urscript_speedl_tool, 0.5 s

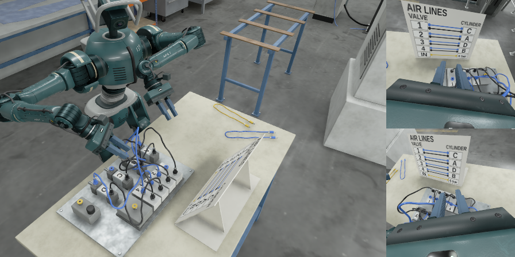R -184 703 664, 75 65 -4, -5 0 -100, 25. L -41 714 883, 55 65 -53, -70 1 -72, 24. Base. Camera 1038, 4 66 75, 100 -6 0

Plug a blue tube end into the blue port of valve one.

speedl(in_tool([0.000, 0.000, 0.000, 0.00, 0.00, 0.00]), a=5) # right
rq_move(198) # right
speedl(in_tool([0.000, 0.000, 0.000, 0.00, 0.00, 0.00]), a=5) # left
rq_move(199) # left
set_base([0.026, 0.036, -0.065])
